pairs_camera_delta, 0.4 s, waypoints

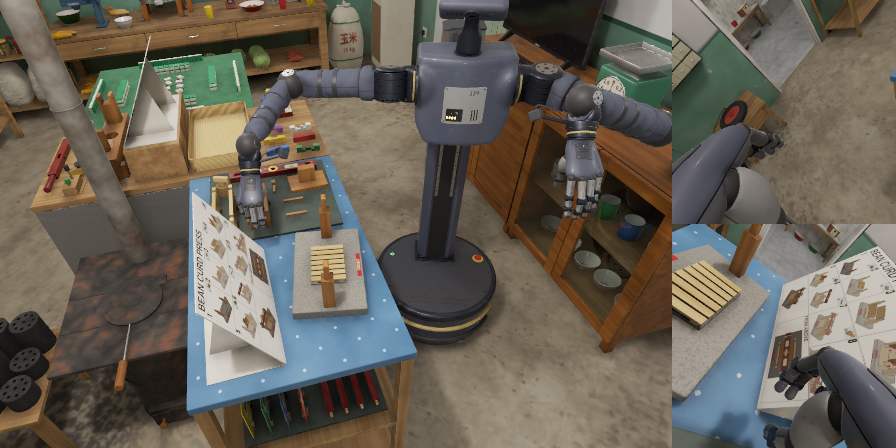R -227 -15 1331, 6 76 65, 2 65 -76, 34, tips 15 22 124, 24 71 125, 6 71 125, -10 40 66, -21 39 59. L 537 -62 1036, 5 75 66, 13 -66 74, 96, tips 15 12 123, 21 -106 124, 4 -106 125, -13 -107 122, -28 -104 102. Base. Camera 957, -5 -75 -65

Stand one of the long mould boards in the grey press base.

R: position x=-56 y=-25 z=+27 rotation rx=+1.3 ry=+19.4 rz=+17.2 grip=+1 thumb thumb_x=+0 thumb_y=-1 thumb_z=+0 index index_x=+1 index_y=+0 index_z=+1 middle middle_x=+0 middle_y=+0 middle_z=+0 ring ring_x=+0 ring_y=+0 ring_z=+0 little little_x=+0 little_y=+0 little_z=+0 | L: position x=+0 y=+0 z=+0 | base forward=+0 left=+0 turn_left=+0.0
